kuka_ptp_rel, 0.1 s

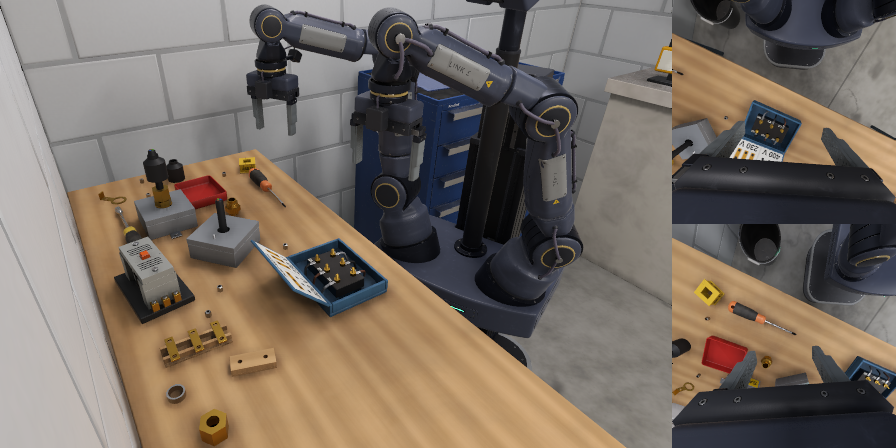R joints 82 -15 50 73 -6 106 -43, 299 -403 1048, 0 0 -100, -16 99 0, 79. L joints -55 36 -8 44 -10 115 45, 373 -58 1074, 0 0 -100, 0 100 0, 110. Torso joints 301. Base. Camera 1033 331 1425, -67 -51 -53, -60 80 0

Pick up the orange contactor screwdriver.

R: PTP_REL {A1 -1.91, A2 1.25, A3 -2.85, A4 0.98, A5 -1.15, A6 -1.73, A7 -8.71}
R: GRIP(62.4)
